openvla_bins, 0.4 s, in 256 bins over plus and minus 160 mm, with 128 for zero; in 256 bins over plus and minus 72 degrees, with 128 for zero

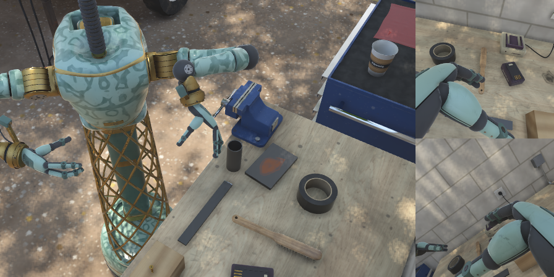R -324 35 1063, 89 -26 37, 44 66 -61, 81, tips 13 -10 103, 18 89 104, 3 90 105. L -25 26 1138, -32 94 6, -93 -30 -21, 81, tips 13 10 103, 18 -89 104, 3 -89 105. Camera 1159, 0 -65 -76

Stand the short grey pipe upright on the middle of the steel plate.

127 128 128 128 128 128 255 128 128 128 128 128 128 128 128 128 119 141 198 162 95 101 255 128 128 128 128 128 128 128 128 128
